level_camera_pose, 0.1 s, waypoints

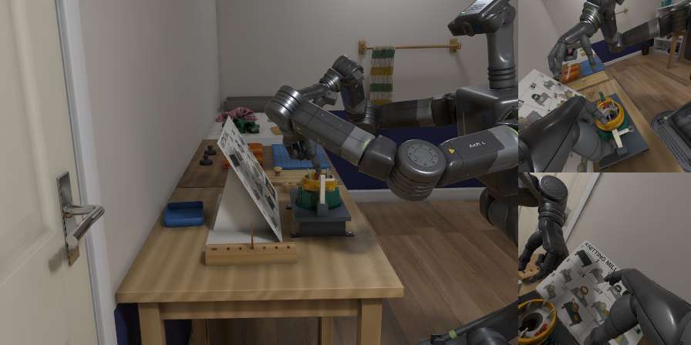R 109 239 1356, -30 93 -20, -88 -35 -32, 96, tips 15 -12 123, 24 106 124, 6 107 125, -10 40 66, -22 39 60. L 137 310 1179, 37 92 8, 3 8 -100, 17, tips 15 -24 124, 15 -69 125, 7 -43 74, -10 -40 66, -22 -39 60. Base. Camera 498, -1 26 96, 100 2 0
R527560589470593480412465468096t500500500i500500500m500500500r500500500l500500500 L534577545537592508503508400017t500500500i500500500m500500500r500500500l500500500 B500500500

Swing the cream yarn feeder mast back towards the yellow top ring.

R528560589470594481412466468096i500501500r500500499 L535581545537592509503508400017i501500500m500500499l501500499
